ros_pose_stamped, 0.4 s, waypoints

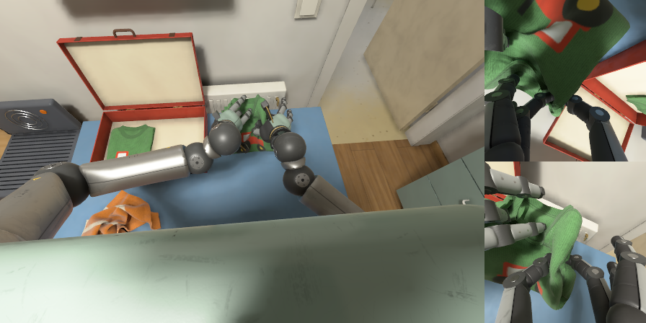R 551 -123 216, 81 7 -58, 32 -88 34, 6, tips 0 -25 145, 23 78 145, 0 -1 146, -23 77 145. L 560 9 217, 74 -1 -67, -35 84 -41, 3, tips 0 1 143, 23 -78 145, 0 -20 146, -23 -86 142. Base. Head -5 64. Camera 115 -6 804, 44 -4 -90, -8 -100 0
right_pose: {position: {x: 0.5508, y: -0.1233, z: 0.2165}, orientation: {x: 0.858, y: 0.228, z: 0.453, w: 0.079}}
right_gripper: {position: 0.0063}
right_thumb: {thumb_x: 0.0000, thumb_y: -0.0248, thumb_z: 0.1445}
right_index: {index_x: 0.0230, index_y: 0.0779, index_z: 0.1453}
right_middle: {middle_x: 0.0000, middle_y: -0.0007, middle_z: 0.1456}
right_ring: {ring_x: -0.0230, ring_y: 0.0772, ring_z: 0.1454}
left_pose: {position: {x: 0.5599, y: 0.0089, z: 0.2165}, orientation: {x: -0.256, y: 0.876, z: -0.122, w: 0.389}}
left_gripper: {position: 0.0030}
left_thumb: {thumb_x: 0.0000, thumb_y: 0.0011, thumb_z: 0.1431}
left_index: {index_x: 0.0230, index_y: -0.0776, index_z: 0.1452}
left_middle: {middle_x: 0.0000, middle_y: -0.0196, middle_z: 0.1458}
left_ring: {ring_x: -0.0230, ring_y: -0.0865, ring_z: 0.1416}
base: {forward: 0.0000, left: 0.0000, turn_left: 0.000}
head: {pan: -0.083, tilt: 1.115}

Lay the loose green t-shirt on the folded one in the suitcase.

right_pose: {position: {x: 0.5750, y: -0.0913, z: 0.2528}, orientation: {x: 0.843, y: 0.220, z: 0.481, w: 0.095}}
right_gripper: {position: 0.0001}
right_thumb: {thumb_x: 0.0000, thumb_y: -0.0188, thumb_z: 0.1429}
right_index: {index_x: 0.0230, index_y: 0.0774, index_z: 0.1453}
right_middle: {middle_x: 0.0000, middle_y: -0.0082, middle_z: 0.1420}
right_ring: {ring_x: -0.0230, ring_y: 0.0775, ring_z: 0.1450}
left_pose: {position: {x: 0.5840, y: 0.0410, z: 0.2532}, orientation: {x: -0.250, y: 0.864, z: -0.128, w: 0.417}}
left_gripper: {position: 0.0000}
left_thumb: {thumb_x: 0.0000, thumb_y: -0.0094, thumb_z: 0.1371}
left_index: {index_x: 0.0230, index_y: -0.0775, index_z: 0.1453}
left_middle: {middle_x: 0.0000, middle_y: 0.0017, middle_z: 0.1374}
left_ring: {ring_x: -0.0230, ring_y: -0.0867, ring_z: 0.1415}
base: {forward: 0.0001, left: 0.0000, turn_left: 0.000}
